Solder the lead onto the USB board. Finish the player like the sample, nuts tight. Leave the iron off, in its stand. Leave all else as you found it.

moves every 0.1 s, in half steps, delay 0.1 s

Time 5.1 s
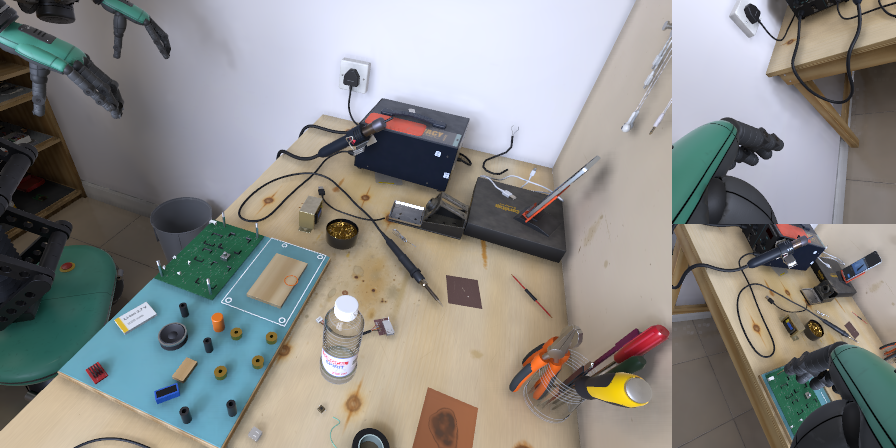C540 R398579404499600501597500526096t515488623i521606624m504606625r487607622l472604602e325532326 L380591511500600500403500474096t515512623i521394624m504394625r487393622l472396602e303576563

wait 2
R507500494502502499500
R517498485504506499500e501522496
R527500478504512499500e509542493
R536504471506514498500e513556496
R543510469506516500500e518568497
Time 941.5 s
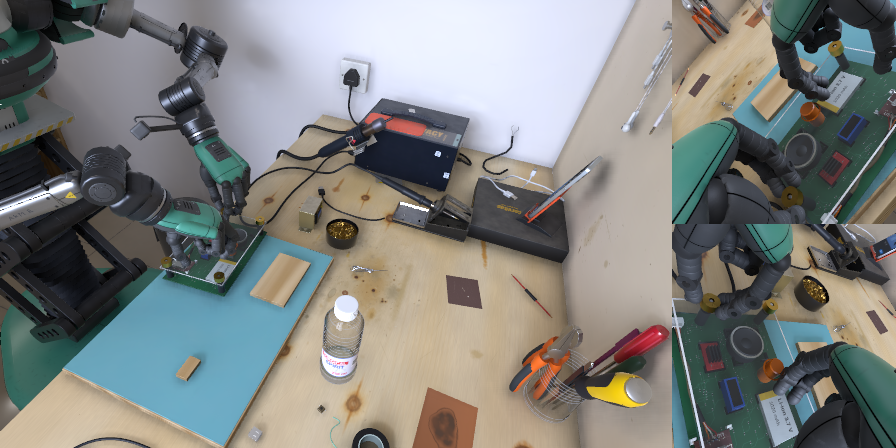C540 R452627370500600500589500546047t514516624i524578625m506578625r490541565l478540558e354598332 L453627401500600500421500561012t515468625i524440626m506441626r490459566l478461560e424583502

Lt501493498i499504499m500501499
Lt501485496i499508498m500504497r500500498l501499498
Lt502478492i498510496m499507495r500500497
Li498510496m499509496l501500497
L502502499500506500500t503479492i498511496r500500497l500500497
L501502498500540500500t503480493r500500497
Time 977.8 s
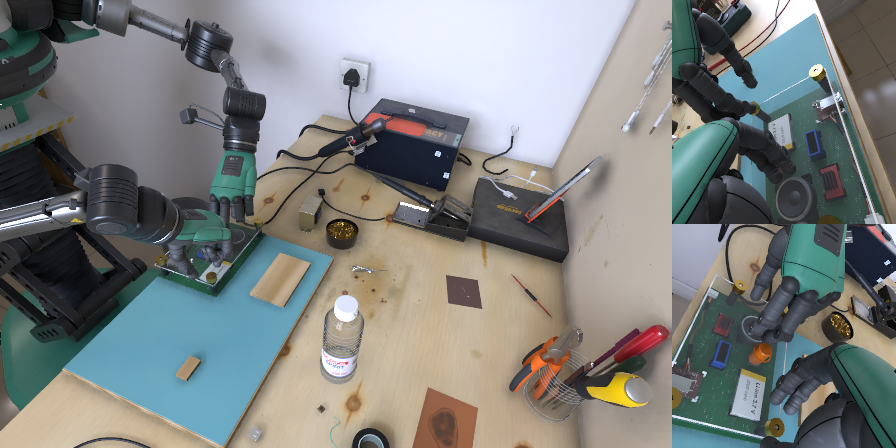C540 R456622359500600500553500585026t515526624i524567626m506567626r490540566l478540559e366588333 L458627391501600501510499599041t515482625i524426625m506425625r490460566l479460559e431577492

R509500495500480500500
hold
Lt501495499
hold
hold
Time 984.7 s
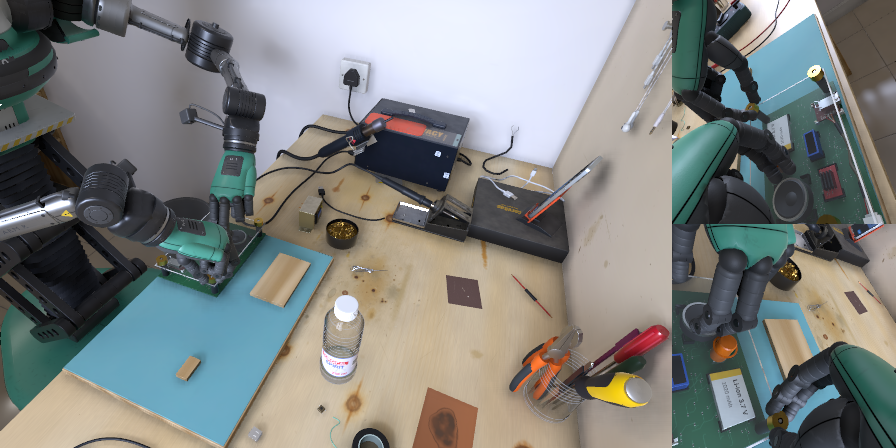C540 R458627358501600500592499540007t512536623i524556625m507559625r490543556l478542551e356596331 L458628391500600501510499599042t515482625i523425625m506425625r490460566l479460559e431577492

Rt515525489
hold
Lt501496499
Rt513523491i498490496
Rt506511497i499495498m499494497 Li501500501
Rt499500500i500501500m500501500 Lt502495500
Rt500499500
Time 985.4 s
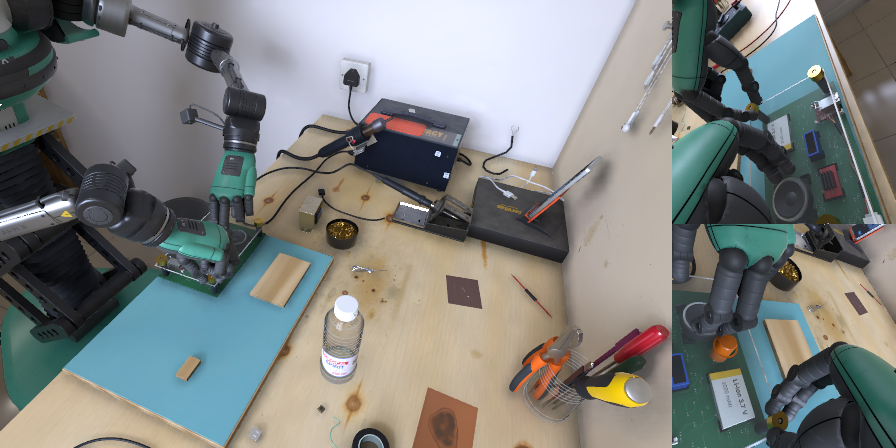C540 R458627358501600500592499540009t512534624i524556625m507560625r490543556l478542551e355596331 L458628391500600500510500599042t515483624i524426626m506425625r490460566l479460559e431577492

Rt501499500i499502500m500501500 Lt501494500
Rt501498500i499503500m500502500 Lt501494500
Rt501497500i500504500m500504500
Rt502493500i500510500m500507500r500500503l500498504 Lt501493500
Rt502494500i500509500m500505500r500499504l500499503
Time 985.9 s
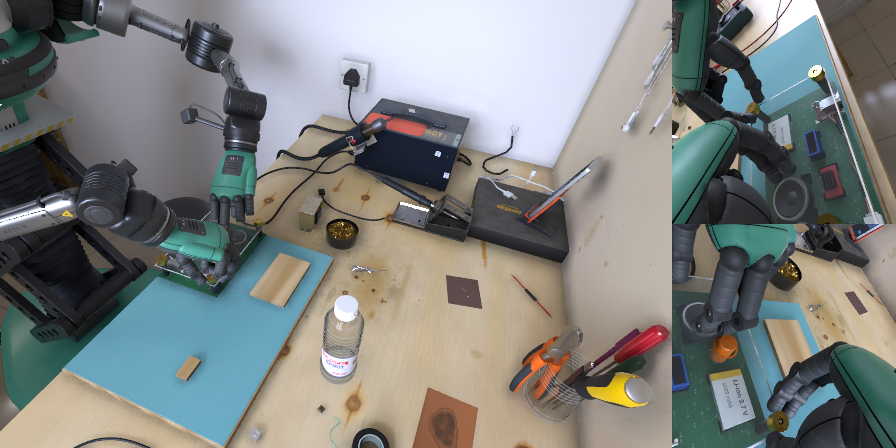C540 R458627358501600500592499540016t512531624i524561625m507564626r490543556l478542551e355596331 L458627392500600500510500599042t515482624i524425626m506425625r490460566l479460559e431577492

Rt502497500i500505500r500498507l501498506 Li500500499
Rt501499500r500499504l501499504
R501492498t501499501r500501503l500500503 L498498499t501496499i500498499m500498500
R501480496499502502500t501498501i500501501m500501500r500500502l500500502 L499474498
R499472498t501493500i500507500m499507499r500500502 L508464500498488501500t501499500i500498500
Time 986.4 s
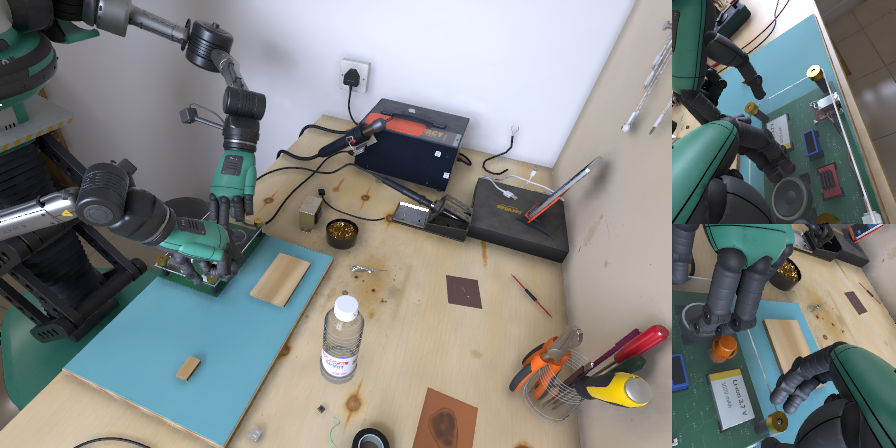C540 R458626358500600500592500539028t515525625i524568625m507568626r490542563l478540558e356596331 L458626391500600501510499599039t516478624i524424625m506424625r490460566l479460559e431577492

R497472503t500489500i500511500m499511500 L516472504498474501500t499504500
R489482513r500499501l501500501 L521490507498464501500t499505500
R485492521m500505500r500499501 L525500508500460500500t499500500m500501500
R482500526 L527502507500458500500t500496500i500506500m500505500
R482502526 L527504507500458500500i500510500
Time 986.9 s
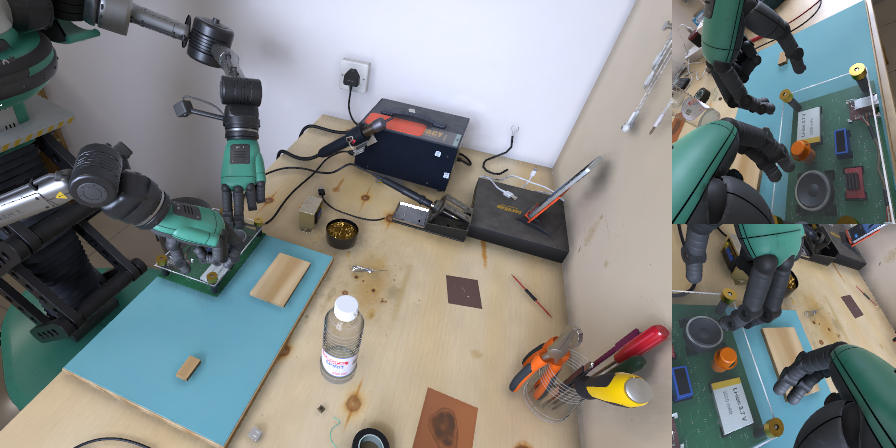C540 R455622361500600500592500539049t515515625i524579625m506579625r490540565l479539559e355595331 L463623393500600500481500598040t515480624i524424625m506425625r490460566l479460559e431575496

R480502526 L526502505500460500500t500496500i500504500m500505500
R480504526 L526502505500460500500t500497500i500504500m500505500
R480504526 L524500506499460498500t500497500m500504500
R482506526 L522502504499462498500t500499500i499500500m500501500
R485514521 L516502504500474500500t500492499i499504500m500504499r500500499l500500499
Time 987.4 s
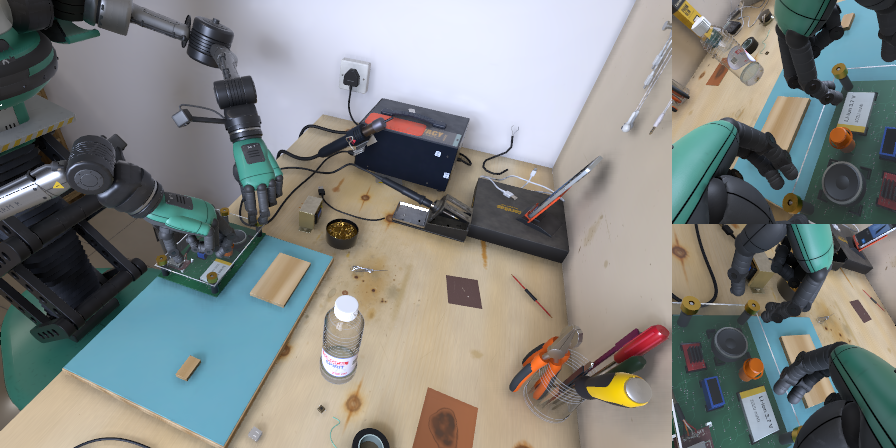C540 R450622368500600499592500539049t515514625i524579625m506579625r490540566l479539559e352598331 L470623394500600500448500585028t515475624i524432625m506432625r490460566l479460559e430576496

R490524515 Lt500499500i500501500m500501500r499500500l500500501
R494520508 Lt500492498i500504499m500504499r500500499l500501500
Lt500502501i500499501m500499501r500500501l500500501
R498502501 L500498500i500499501
hold
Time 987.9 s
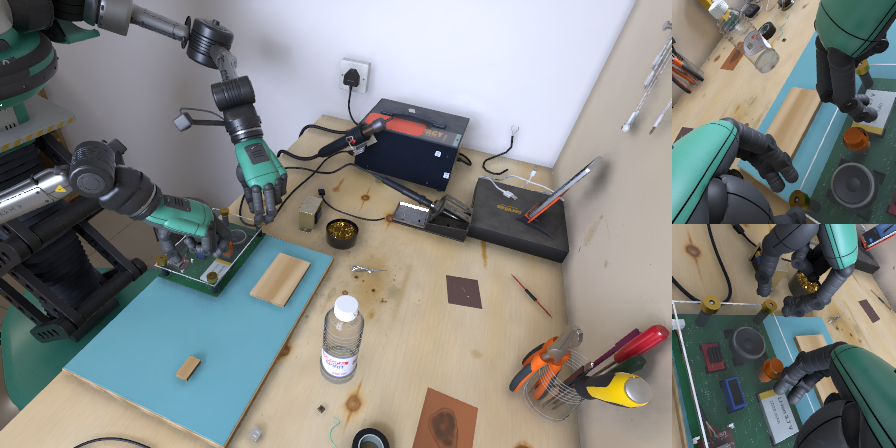C540 R449626370500600500592500539049t515514625i524579625m506579625r490540566l479539559e351599332 L471623394500600500444500583023t515472624i523433626m506433625r490460566l478461560e430576496

R500500500 Lt500502500m500499500
hold
R500498500
L498500501
hold
R500498500
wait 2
R498502501
R498506501
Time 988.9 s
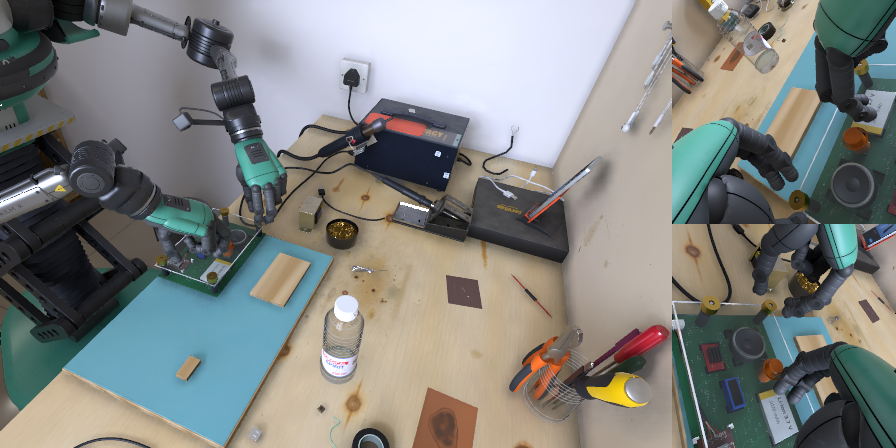C540 R449626370500600500592500539049t515514625i524579625m506579625r490540566l479539559e351599332 L471623395500600500444500583026t515474624i523433626m506433625r490460566l478461560e430576496

R500510500
R500514500
R500512500
hold
Ri500501500
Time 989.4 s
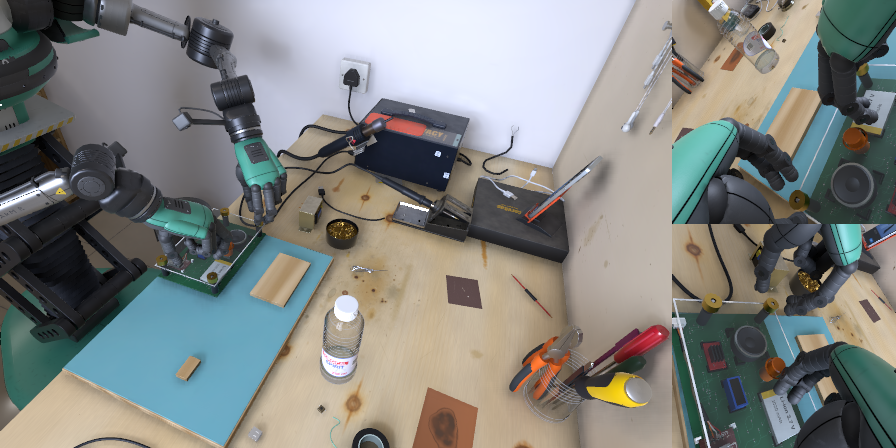C540 R449627370500600500592500539049t515514624i524578625m506579625r490540566l479539559e351600332 L470623395500600500444500583026t515474624i523433626m506433625r490460566l478461560e430576496

Rt501500500
Ri500502500
R498514501 L500502500
Ri499502501 L502508499
L504516499t500499500i500502500m500501500
L506522498t500494499i500504499m500503499r500500499l501500499e501500498
Ri500503500 L504520499t500499500i500501500m500501500r500501500l501500500
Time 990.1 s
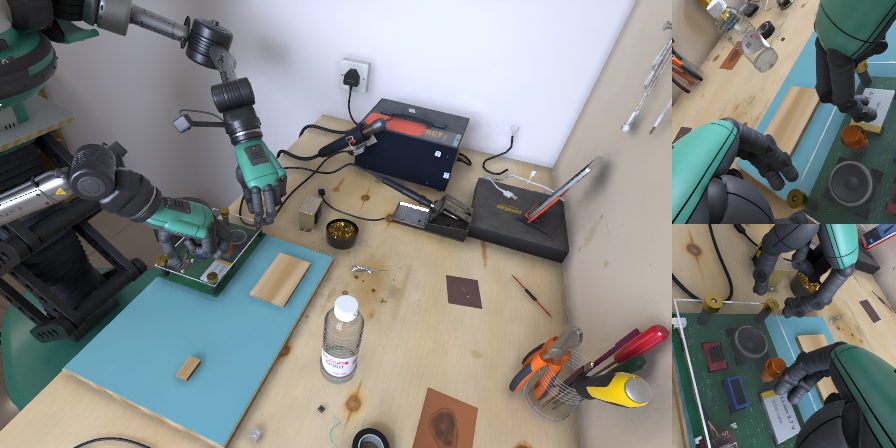C540 R449627370501600500592499539050t514514624i523578625m506579625r490540566l479539559e350600332 L471625394500600500444500583025t515473624i523434626m506433625r490460566l478461560e430577495

Rt502500500 L502512499
hold
R499514498
Ri500504500 L502500499t500497500i500505500m500504500r500499500
Ri501504501 Lt500496500i500506500m500505500
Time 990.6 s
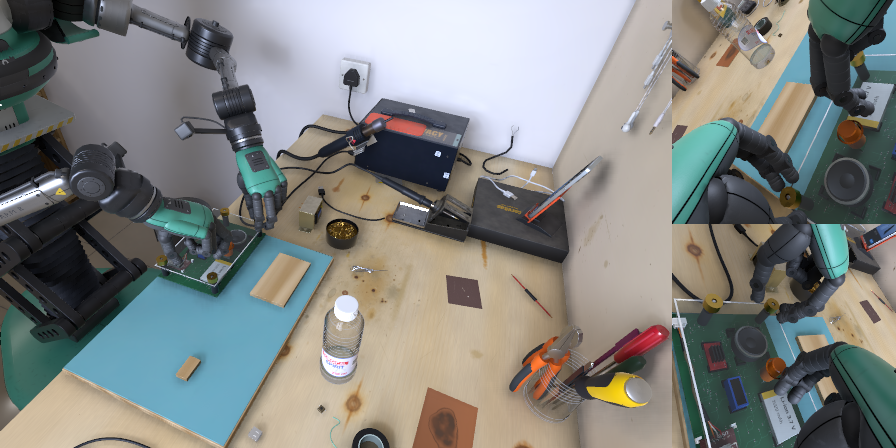C540 R449627370501600500592499539050t515514624i523579625m506579625r490540566l479539559e350600332 L471627394500600500444500583022t515472624i523436626m506435625r490460566l479461560e430577495

Lt500496500i500506500m500505500
Rt502500501 Lt500496500i500507499m500505500
Lt500496500i500507499m500505500
Lt500496500i500501499m500500499
Ri500503500 Lt500493498i499504498m500504498r500500499l500500499
Rt501500500 Lt501483494i498509497m499509496r500500497l500500497
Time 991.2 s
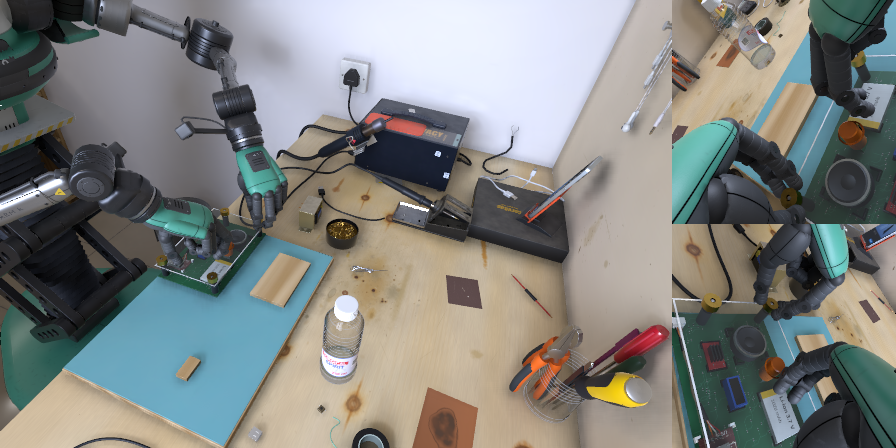C540 R449627370501600500592500539050t515515625i524579626m506579625r490540566l479539559e351600332 L471627394500600500444500583011t515467625i524442625m507439625r490460566l479461560e430577495

Lt503475489i497515495m499514494
Lt503475489i497515494m499514493r500500497l500500497
Ri499503500 Lt502474489i497516494m499514494r500500497l500500498
Ll501500498
Lm500513494r500500497l501499498
Ll500499498
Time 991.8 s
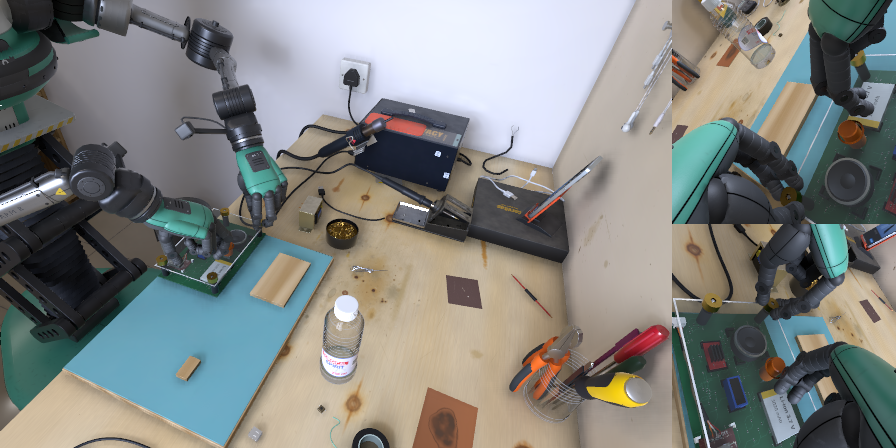C540 R449627370500600500592500539050t515514625i523580625m506579625r490540566l479539559e351600332 L471627394500600500444500583006t516465624i525444626m506443625r491460560l479460554e430577495

Lr500500497l500500498
L500500500500506500500m499511494l500500498
Rt501500500 L500500500500522500500
Ri500502501 L499500498500540500500i495515493r499499498l500499499
L499500498500550500500
L500500500500550500500
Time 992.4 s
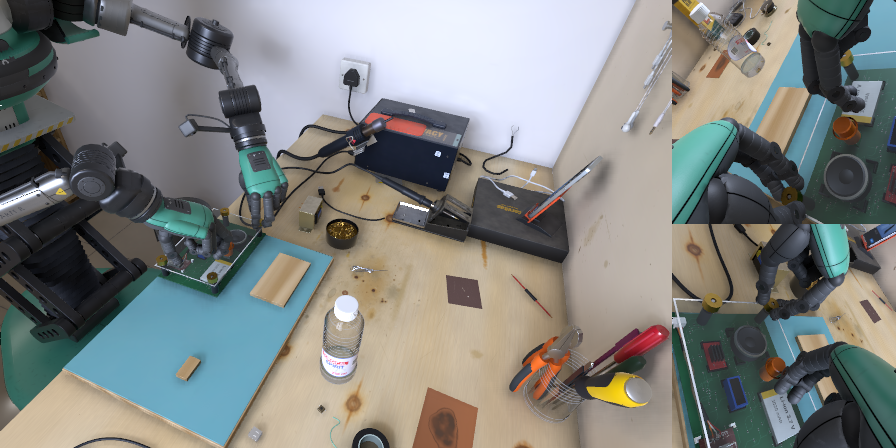C540 R449627370500600500592500539050t515514624i523580625m506579625r490540566l479539559e351600332 L471627394500600500456500590007t517465624i525443626m506443625r490460557l479459552e430576495

L500500500500550500500t499474489i496517493m500510496r500498499l500499499
L500500500500550500500
L502500499499550498500t496475489i497516493m500510495
Ri501503500 L502500499499544498500t495478491i498513495m500510495
L502500499500528500500t494479491i498512495m500509495
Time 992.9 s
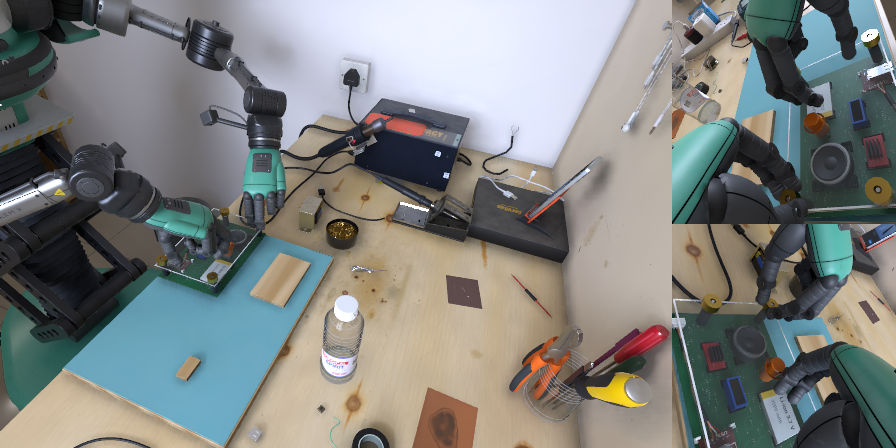C540 R449627370501600500592499539050t515514624i523579626m506579625r490540566l479539559e350600332 L471627394500600499502501600005t521464624i523444625m506443625r490457556l478458551e432576490

Lt493477490i498513494m499510495
R498516501 Lt492475489i498514494
hold
Ri500502500 L502500499500506500500t491476489m500511495
L504500499500520500500
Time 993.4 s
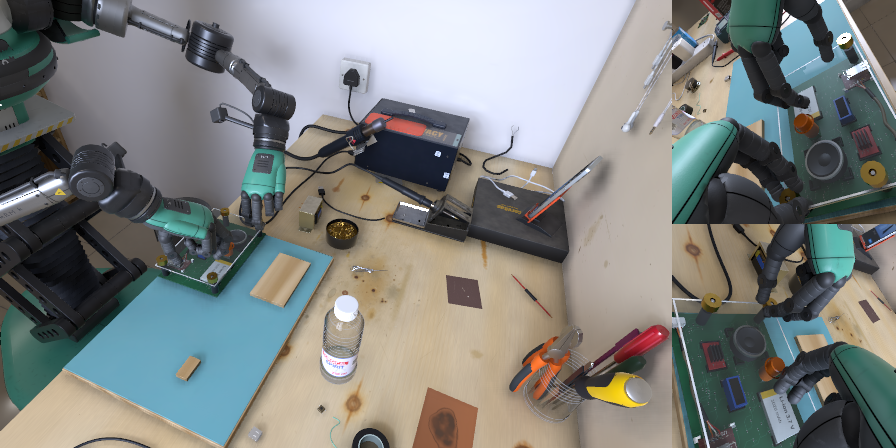C540 R449627370501600500592499539050t515514624i524580626m506579625r490540566l479539559e350600332 L471627394500600500510500600004t521463624i524445625m505443625r490457556l478458551e432577489

L504500499500528500500
L502500499499522498500t490476489
hold
Lt488477489i496512495
hold
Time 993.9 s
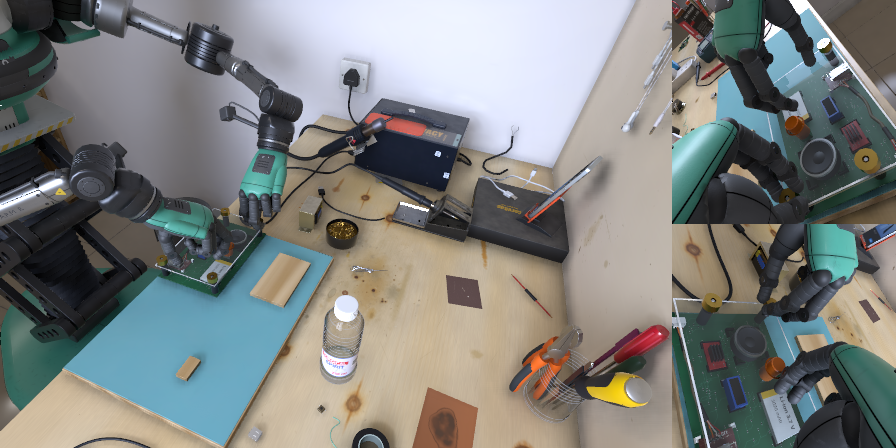C540 R449627370501600500592499539050t515514624i524580625m506579625r490540566l479539559e351600332 L471627395501600499524501597003t521463623i525445625m504443625r490457556l478458551e432577486

L504500499502506499500
Rt500501500 L504500499502520499500t487477489i497514494
L505500496500528500500
L503500497500522500500
Ri501501500
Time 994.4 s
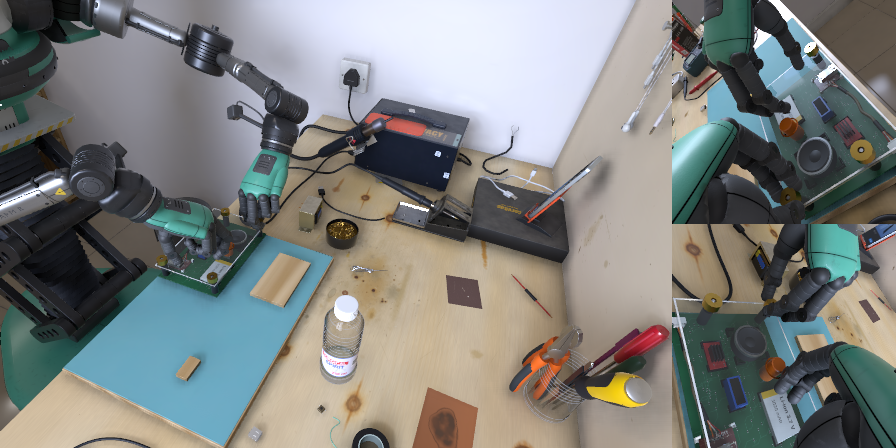C540 R449627370501600500592499539050t515514624i523580625m506579625r490540566l479539559e350600332 L471627395501600499537500593006t517464624i524443626m504444625r490457556l478458551e433576482

hold
hold
L501500498500518500500
L501500498500532500500
L501500498500526500500
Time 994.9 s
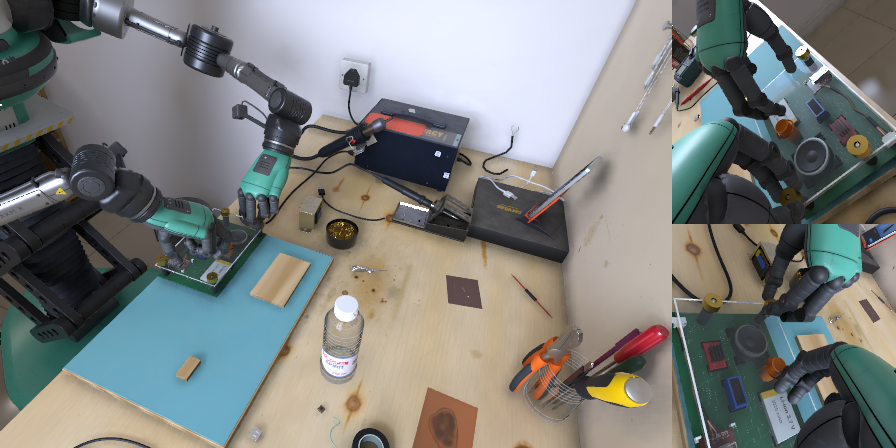C540 R449627370501600500592500539051t515514624i524580625m506579625r490540566l479539559e351600332 L471627395501600500544500590006t517464624i524443626m504444625r490457556l478458551e433576481

hold
Ri500500501
Ri500499501 Lt501475489m501511494
Li497515494m501510494
Lt499483493i498509496m501506496r500501502l500501501
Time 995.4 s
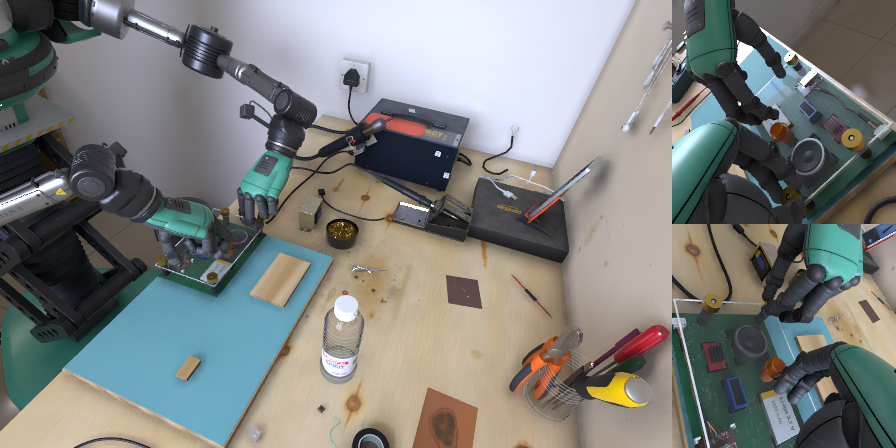C540 R449627370501600500592499539051t515514624i524579626m506579625r490540566l479539559e350600332 L471627395501600499551500586005t520464623i524443626m504445624r490457556l478458551e433576478

Lt496498498i499499498m502496499r500502506l501501503
L499500498t495509501i500491500m502489501l501503506
Lt495510501i500491500m502488501l501502507
Lt495510501i500492500m501490501r500500502
Ri499500499 Lt498504501i500497500m500497501r500500502
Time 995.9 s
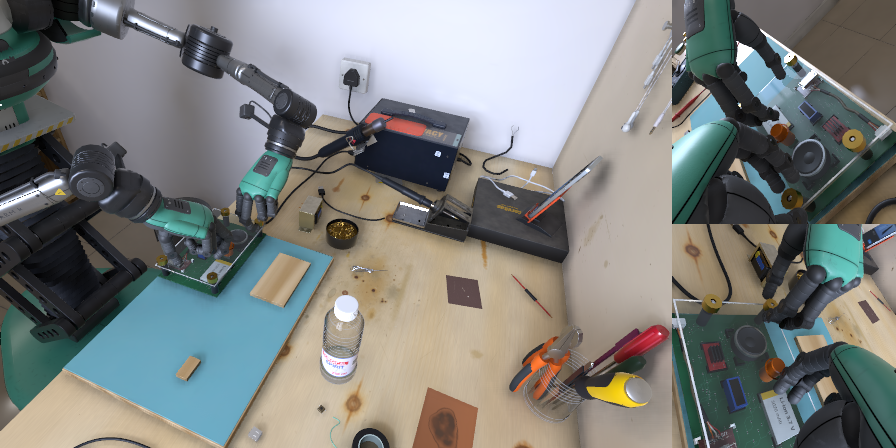C540 R449627370501600500592499539051t515514624i524580626m506579625r490540566l479539559e350600332 L471627394501600499551500586026t515473624i524433625m506432625r490459562l479461558e433576477

Lr500500502l500500501
L502498499t500501500i500499500m500499500r500500502l500500501
Ri500499500 L502480499r500500502e505484503
R498510499t500498501i500502501m500504501 L501458502r500500502
R498490499t500495501i500505501m500507501 L497446513500492500500t500506500i500494500m500494500
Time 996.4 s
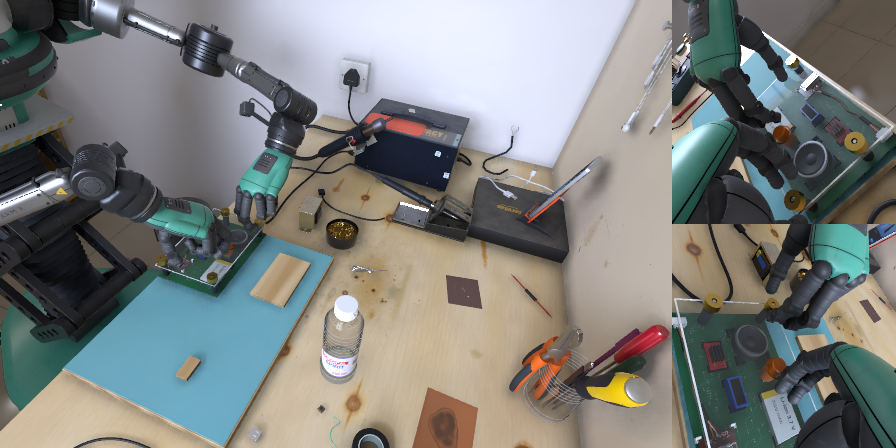C540 R449627370500600500592500539051t515514624i523580625m506579625r490540566l479539559e351600332 L471623394501600499551500586030t514476624i524431625m506430625r490460565l479461560e434573478

R495466497t500496500i500504500m500505500 L491450527501482502500t501511500i500488500m500489500
R486440487500502500500t500492500i500508500m500508500 L487454543501474502500t501516500i500484500m500485500
R470430473500506500500 L483458552501468502500t500515500i500485500m500486500
R448432456500510500500t500495500i500504500m500504500 L480462555500464500500
R434434443500512500500 L480462553500462500500
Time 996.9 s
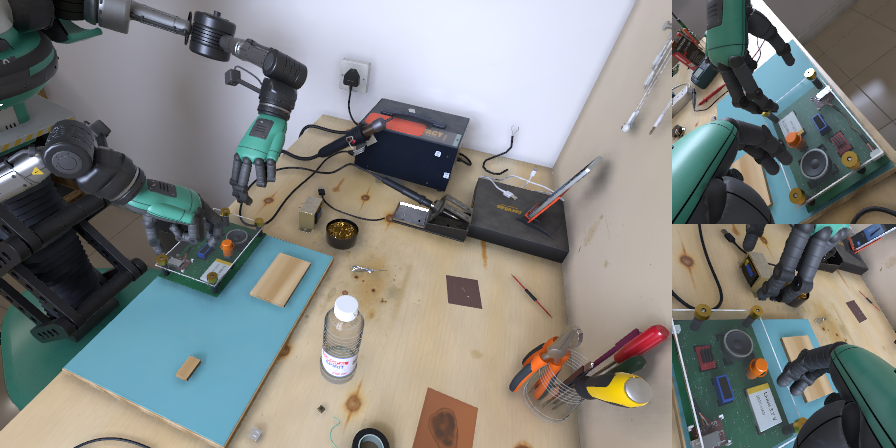C540 R443614365500600500594500535069t515505625i523589626m506590626r490540566l479539559e348597327 L468612405501600500530500595067t515494625i524412625m506412626r490460566l479461560e432570496

R430438436501514502500 L480462553501464502500
R430440436501514502500 L480464555501464502500
R439448446501512502500 L481464557501464502500
R451458458501508502500 L482464555501464502500
R473476476501504502500 L483468550501468502500
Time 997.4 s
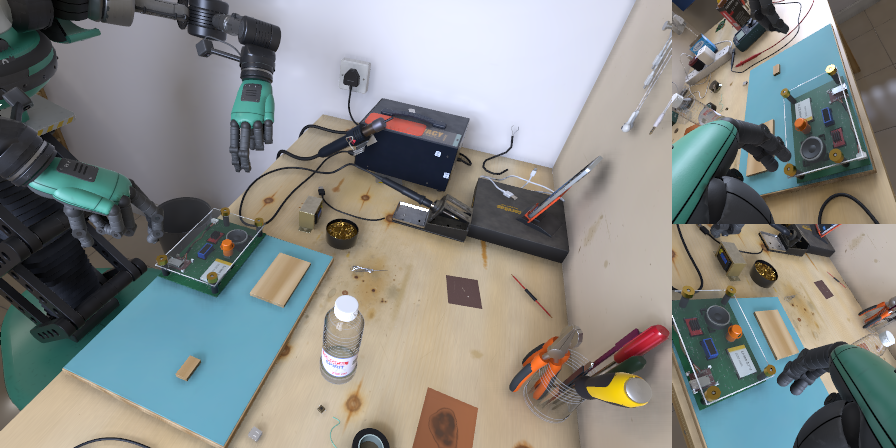C540 R428600350500600500597500525070t515504625i523589626m506590625r490540566l479539559e335592317 L463602419500600500498500600070t515496625i524411625m506411625r490460566l479461560e425565516

L485472542501472502500
L490484525501482502500
hold
R500500500 L500500500
hold
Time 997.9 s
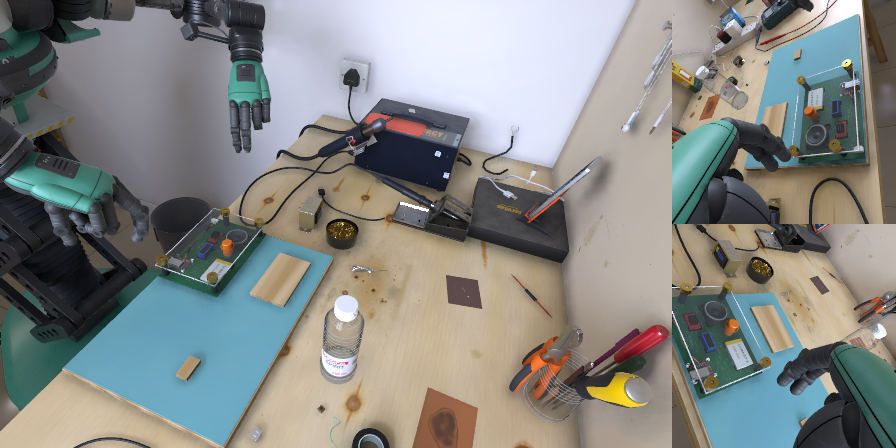C540 R427599349500600500597500525070t515504625i523589626m506590625r490540566l479539559e334591317 L461599424499600500484500599070t515496625i524411625m506411625r490460566l479461560e421562522

hold
hold
hold
hold
hold
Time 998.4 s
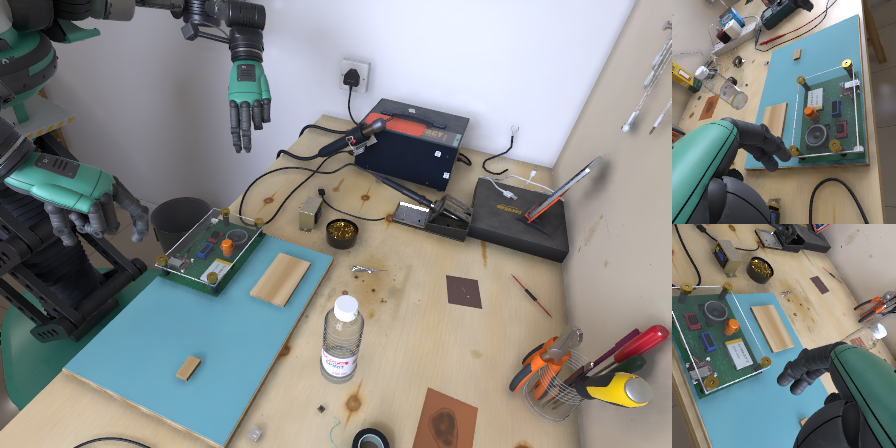C540 R426599349500600500597500525070t515504625i523589626m506590625r490540566l479539559e334591317 L461599424499600500484500599070t515496625i524411625m506411625r490460566l479461560e421562522

hold
hold
hold
hold
hold
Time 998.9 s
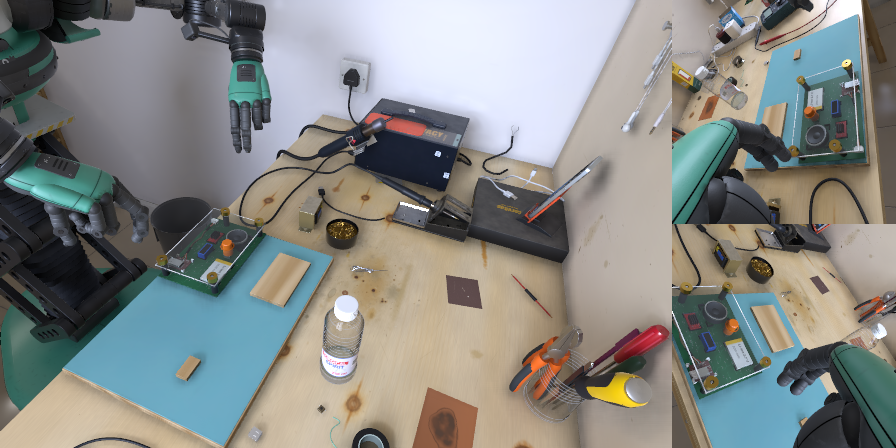C540 R426599349500600500597500525070t515504625i523589626m506590625r490540566l479539559e334591317 L461599424499600500484500599070t515496625i524411625m506411625r490460566l479461560e421562522

done
